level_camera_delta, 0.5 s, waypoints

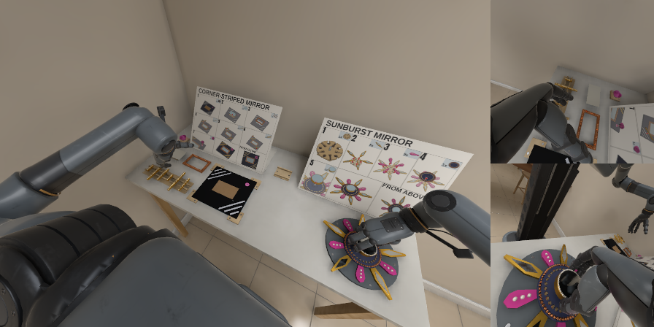R 379 565 169, 0 100 0, -100 0 -7, 51, tips 16 12 123, 27 80 125, 6 79 124, -13 40 64. L -256 448 469, 32 71 63, 89 -45 6, 96, tips 17 13 122, 29 -106 123, 6 -107 125, -18 -107 121. Base. Camera 613, 0 74 67, 100 0 0

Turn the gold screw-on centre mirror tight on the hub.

R500502499499617500485t503514499i499492499m500493499r500500496 L500500500t500500500i500500500m500500500 B500500500
